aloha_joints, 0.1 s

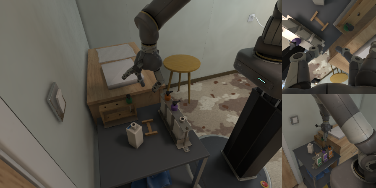R joints -38 40 -58 114 30 55 -13, 554 -80 1057, 4 -6 -100, 70 -71 7, 42, tips 0 -33 176, 30 125 157, 0 32 178, -30 125 157. Torso joints 892. Base. Camera 636 487 1461, -6 -78 -62, -99 13 -7
[-0.670, 0.706, -1.007, 1.995, 0.516, 0.958, -0.225, 0.27, 0.000, -0.033, 0.176, 0.030, 0.125, 0.157, 0.000, 0.032, 0.178, -0.030, 0.125, 0.157, 0.892, 0.000, 0.000, 0.000]

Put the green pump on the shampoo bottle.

[-0.529, 0.663, -0.861, 1.929, 0.457, 0.923, -0.601, 0.28, 0.000, -0.033, 0.176, 0.030, 0.125, 0.157, 0.000, 0.032, 0.178, -0.030, 0.125, 0.157, 0.892, 0.000, 0.000, 0.000]
